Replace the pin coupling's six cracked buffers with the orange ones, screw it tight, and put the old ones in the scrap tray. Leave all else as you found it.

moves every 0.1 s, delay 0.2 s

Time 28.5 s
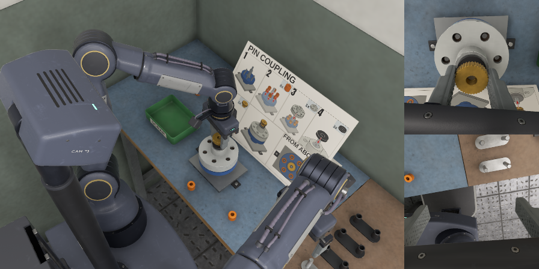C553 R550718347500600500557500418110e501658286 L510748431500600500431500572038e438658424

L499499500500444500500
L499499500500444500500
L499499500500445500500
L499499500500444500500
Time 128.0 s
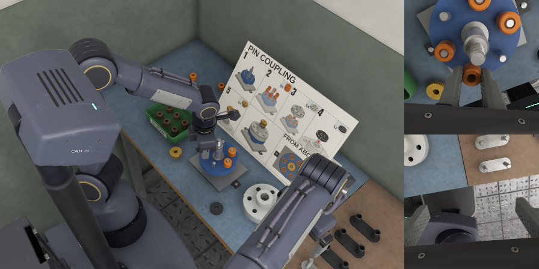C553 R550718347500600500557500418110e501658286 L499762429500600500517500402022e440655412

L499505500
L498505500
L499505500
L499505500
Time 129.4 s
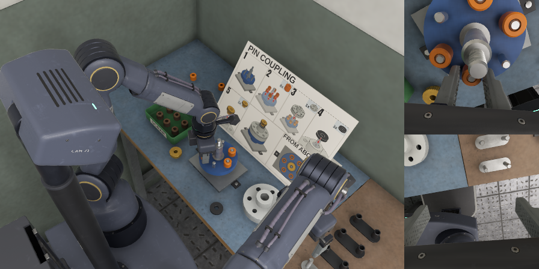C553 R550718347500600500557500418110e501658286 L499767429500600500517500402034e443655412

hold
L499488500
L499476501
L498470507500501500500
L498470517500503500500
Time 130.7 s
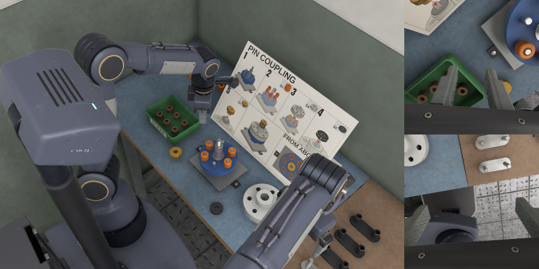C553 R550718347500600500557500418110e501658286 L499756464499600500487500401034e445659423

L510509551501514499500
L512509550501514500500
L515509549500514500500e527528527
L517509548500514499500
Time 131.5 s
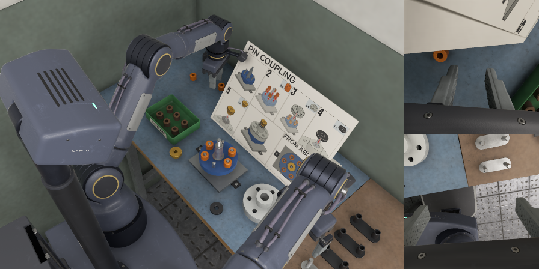C553 R550718347500600500557500418110e501658286 L510764505499600500450499414034e465679444

L506515516501503499500
L503512507
L501506502
hold
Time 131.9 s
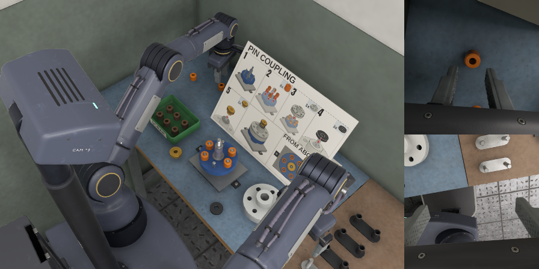C553 R550718347500600500557500418110e501658286 L514771516499600500443500418034e470693453

L500500499500500500500
hold
L499499499
hold
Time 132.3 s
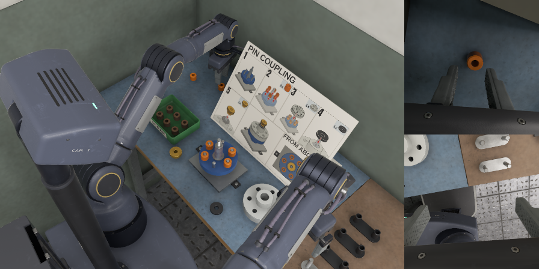C553 R550718347500600500557500418110e501658286 L515772516500600500443500418034e471695454

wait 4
L499505496
L499512494
L499516495
L499516498
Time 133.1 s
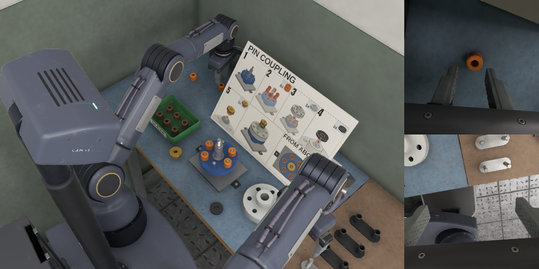C553 R550718347500600500557500418110e501658286 L515774516500600500443500418034e471694454

L499515499
L499510499
L500505500
hold
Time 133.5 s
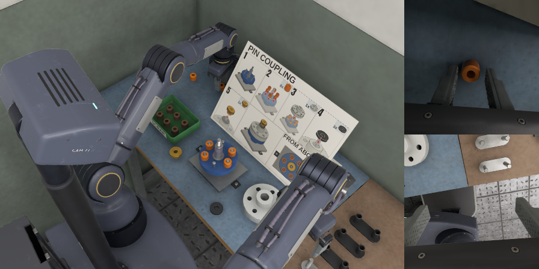C553 R550718347500600500557500418110e501658286 L515781515499600500443500418034e472696455

hold
L499499499500500500476
hold
hold
hold
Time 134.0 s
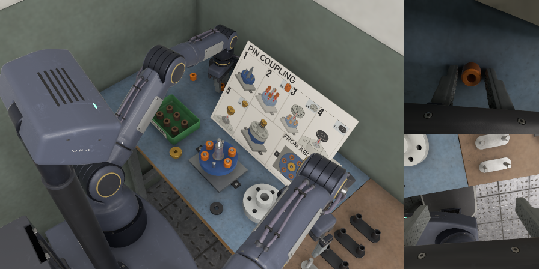C553 R550718347500600500557500418110e501658286 L515782515500600500443500418034e472697455

hold
hold
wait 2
L498487497
L496476493500498499500
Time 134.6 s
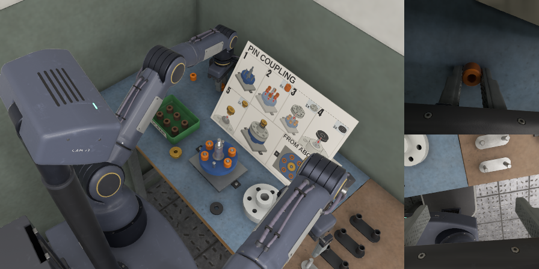C553 R550718347500600500557500418110e501658286 L515782515500600500443500418022e472697455

L489469481500493499500
L482469469500487500500
L478471461500481501500e484457468
L477475457500478501500
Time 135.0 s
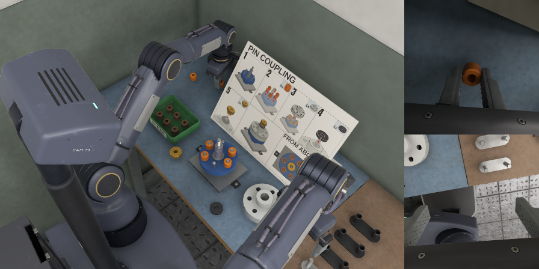C553 R550718347500600500557500418110e501658286 L513774511501600500446500416022e469689451

L477476455500476500500
L479476456499475500500
L481476455499475500500
L484476453499475501500
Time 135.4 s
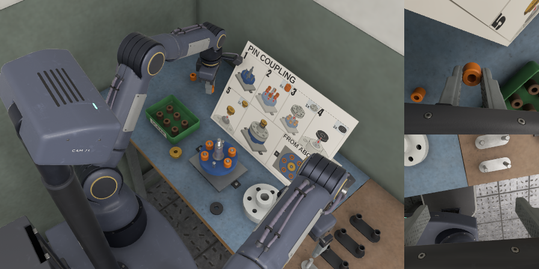C553 R550718347500600500557500418110e501658286 L503763494501600501475501403022e459671437

L486475452500475501500
L490475451500475501500
L494476452499476500500
L498476453499475500500
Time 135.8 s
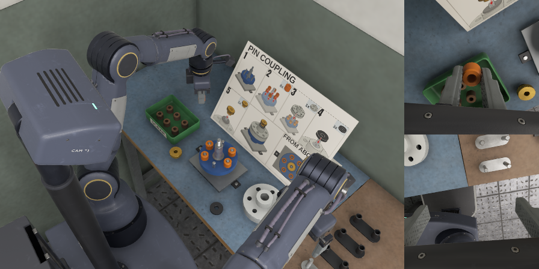C553 R550718347500600500557500418110e501658286 L495751472500600501517501401022e442658421

L503475453500475500500
L508475452500475500500
L513478452499475500500
L516483451499475500500e498497488
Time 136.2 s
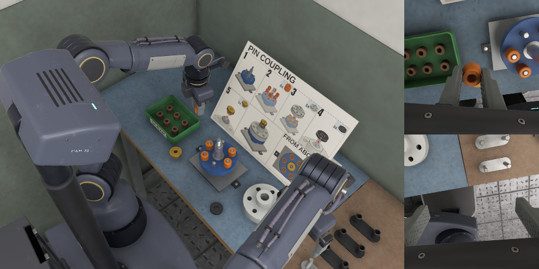C553 R550718347500600500557500418110e501658286 L495741451501600501551500414022e430655415

L517494452500476500500
L516507455500476500500
L513525464499476500500
L509538473499477500500
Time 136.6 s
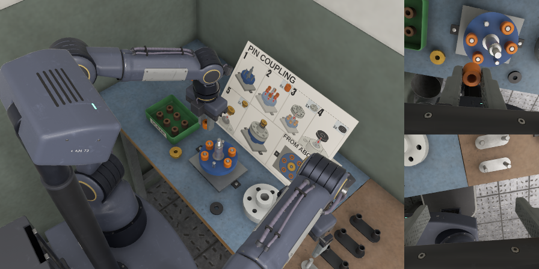C553 R550718347500600500557500418110e501658286 L501736433500600501576500434022e430654411

L505541485500483499500
L502537493500490499500
L500528497500495499500
L499517499
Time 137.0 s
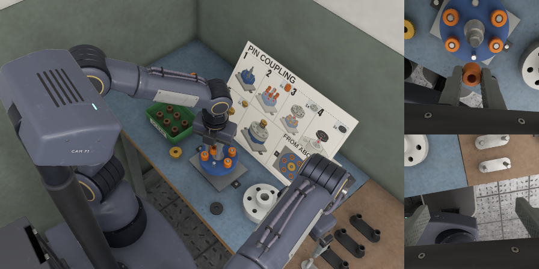C553 R550718347500600500557500418110e501658286 L506752421500600501593500463022e442654404

L499507500
L499502500500500500500
hold
hold
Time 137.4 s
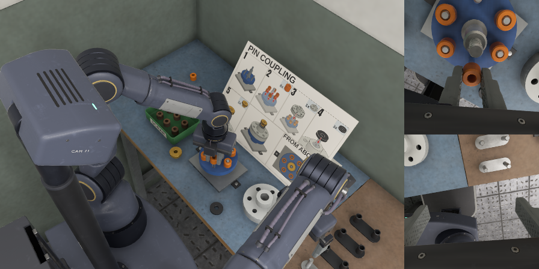C553 R550718347500600500557500418110e501658286 L506759420500600500594500465022e445654404

hold
hold
L499500500
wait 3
L498500500
L498501500
L498502500
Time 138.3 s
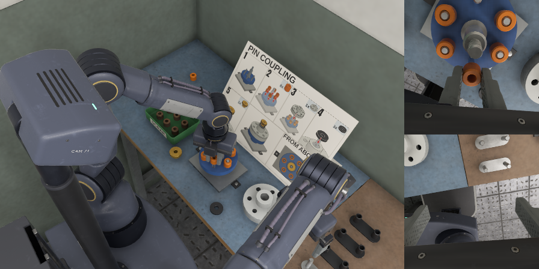C553 R550718347500600500557500418110e501658286 L506759420500600500594500465022e445654404

L499504500
L499505500
L499505500
L499504499
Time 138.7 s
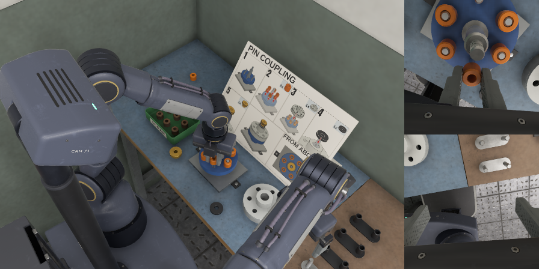C553 R550718347500600500557500418110e501658286 L506760420500600500594500465022e446654404

L499505499
L499505500
L499505500
L499505500
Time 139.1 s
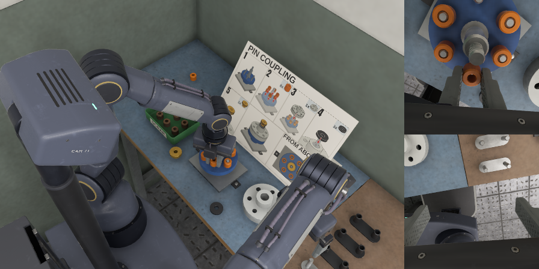C553 R550718347500600500557500418110e501658286 L506762420500600501594500465022e447655403

L499505500
L499505500
L499505500
L498504499
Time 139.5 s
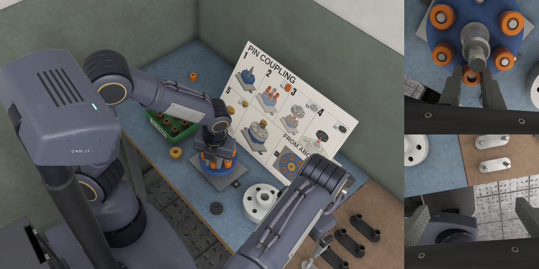C553 R550718347500600500557500418110e501658286 L506765421500600500594500465022e450655403

hold
hold
L499499500500500500513
hold
hold
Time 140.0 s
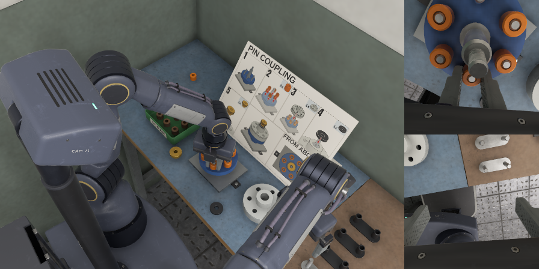C553 R550718347500600500557500418110e501658286 L506767421500600500594500465022e450655403

L499500499
hold
hold
L499499500
hold
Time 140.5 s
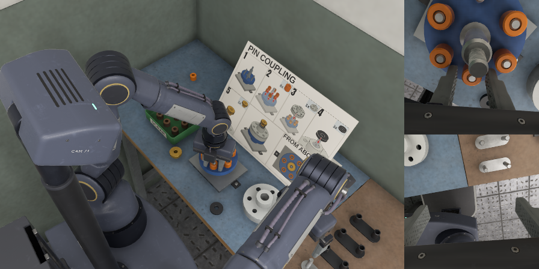C553 R550718347500600500557500418110e501658286 L506767420500600500594500465035e450656403

hold
L499487500
L499473501
L498459504
L497452509
L496452520
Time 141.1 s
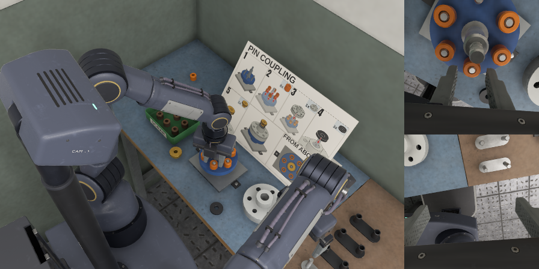C553 R550718347500600500557500418110e501658286 L506759421500600500594500465035e446655404

L494459532
L492472544
L490484552e502502508
L489496554e511502507
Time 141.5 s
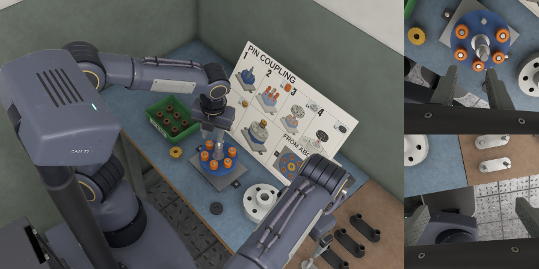C553 R550718347500600500557500418110e501658286 L504739434500600500594500465035e434654409

L490503553500500500500e517504509
L490509554
L490513553
L490517553
